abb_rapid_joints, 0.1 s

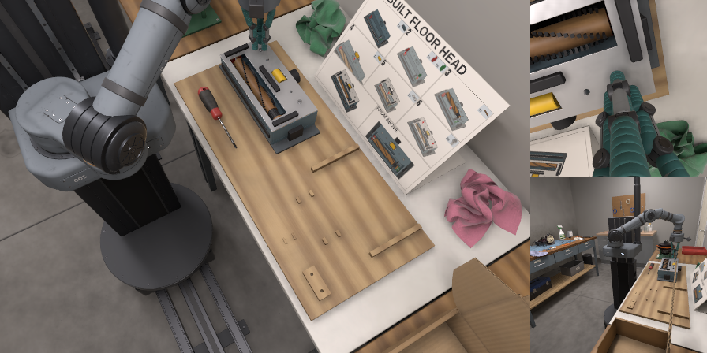R joints -26 -93 56 53 -24 84 159, -40 495 109, 0 0 -100, -90 -44 0, 13. Torso joints 791. Base. Camera 652 127 894, -39 22 -89, 49 87 0
MoveAbsJ [-26.4,-93.2,56.3,53.0,-24.4,84.2,159.0], vmax, fine, tool0;
g_MoveTo 12.8;
Set_torso [790.5];
Set_base [0.0,0.0,0.0];

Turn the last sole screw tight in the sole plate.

MoveAbsJ [-26.6,-93.0,56.1,52.9,-24.6,84.6,159.0], vmax, fine, tool0;
g_MoveTo 22.0;
